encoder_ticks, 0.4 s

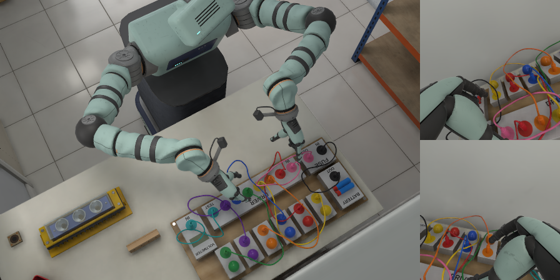R joints 128 71 -86 91 108 -55 93, 688 -116 1019, 11 62 -78, 99 -17 0, 40, tips 12 3 105, 12 75 106, 6 37 62. L joints 135 54 -84 89 109 -93 117, 652 55 1012, 9 -24 -97, -96 -29 -2, 61, tips 13 11 103, 13 -89 104, 5 -37 62. Torso joints 83. Base. Camera 949 -357 2180, -34 18 -92, 50 87 -1
3506,2856,1072,3084,3274,1417,3102,40,12,3,105,12,75,106,6,37,62,3589,2663,1089,3064,3286,992,3374,61,13,11,103,13,-89,104,5,-37,62,83,0,0,2048

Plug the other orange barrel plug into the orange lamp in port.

3545,2939,1067,3172,3310,1383,3122,40,12,3,105,12,76,106,6,37,62,3529,2800,1176,3165,3263,1135,3329,61,14,10,103,13,-89,104,5,-37,61,84,0,0,2048
